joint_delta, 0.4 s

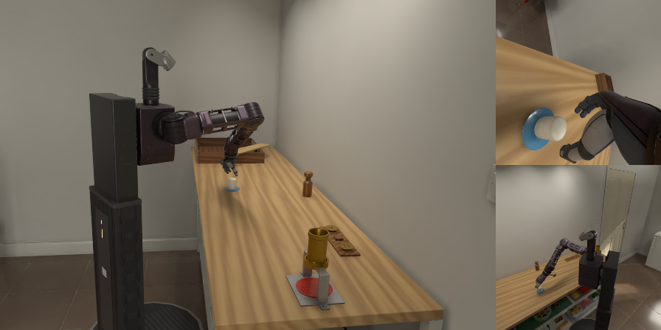R joints 102 16 -131 104 30 -21 41, 502 62 85, 46 -3 -89, 5 100 -1, 55, tips 12 6 104, 20 73 105, 5 73 105, -8 33 56, -18 33 50. Torso joints 680. Base. Camera -668 -1499 627, 61 75 -25, 78 -62 4

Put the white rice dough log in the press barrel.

R478510505494484502497499t500500500i500500500r500501500l500500499 B500500500
